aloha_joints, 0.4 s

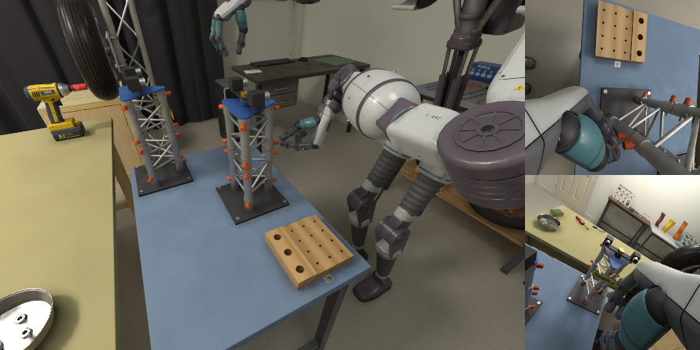R joints 54 82 -39 129 61 -70 47, 561 -380 1134, 0 0 -100, 100 0 0, 28, tips 21 34 153, 34 83 154, 9 82 155. L joints 68 24 -101 127 14 -91 -125, 475 -105 903, 75 -55 -36, 4 -50 87, 0, tips 21 -51 153, 25 -68 155, 8 -55 85. Torso joints 546. Base. Camera 797 528 1283, -29 -75 -60, -93 36 -1
[1.186, 0.426, -1.768, 2.213, 0.240, -1.587, -2.176, 0.00, 0.021, -0.051, 0.153, 0.025, -0.068, 0.155, 0.008, -0.055, 0.085, 0.942, 1.425, -0.682, 2.249, 1.061, -1.223, 0.824, 0.24, 0.021, 0.034, 0.153, 0.034, 0.083, 0.154, 0.009, 0.082, 0.155, 0.546, 0.000, 0.000, 0.000]

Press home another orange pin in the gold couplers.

[1.188, 0.427, -1.766, 2.210, 0.238, -1.586, -2.175, 0.00, 0.022, -0.054, 0.152, 0.025, -0.065, 0.154, 0.008, -0.055, 0.084, 0.943, 1.425, -0.682, 2.249, 1.061, -1.223, 0.824, 0.23, 0.021, 0.034, 0.154, 0.034, 0.083, 0.154, 0.009, 0.083, 0.155, 0.546, 0.000, 0.000, 0.000]
